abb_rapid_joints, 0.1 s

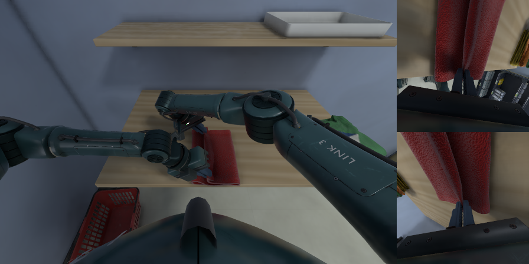R joints 84 -14 -110 44 -109 96 56, 562 -19 818, 22 -56 -80, 0 82 -57, 4. L joints 75 35 -97 121 63 -47 93, 364 -26 821, 13 -58 -81, -1 -81 58, 4. Torso joints 329. Base. Head 0 45. Camera 111 0 1260, 71 0 -71, 0 -100 0
T_ROB_R: MoveAbsJ [84.4,-14.2,-110.5,43.8,-109.3,95.8,56.3], vmax, fine, tool0;
T_ROB_R: g_MoveTo 4.4;
T_ROB_L: MoveAbsJ [74.5,34.9,-97.1,120.5,62.5,-47.3,93.0], vmax, fine, tool0;
T_ROB_L: g_MoveTo 4.3;
Set_torso [329.4];
Set_base [0.0,0.0,0.0];
Set_head [0.0,45.0];

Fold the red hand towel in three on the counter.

T_ROB_R: MoveAbsJ [84.5,-14.2,-110.4,44.0,-109.3,95.9,56.3], vmax, fine, tool0;
T_ROB_R: g_MoveTo 19.4;
T_ROB_L: g_MoveTo 19.3;
Set_base [0.0,-0.2,0.0];
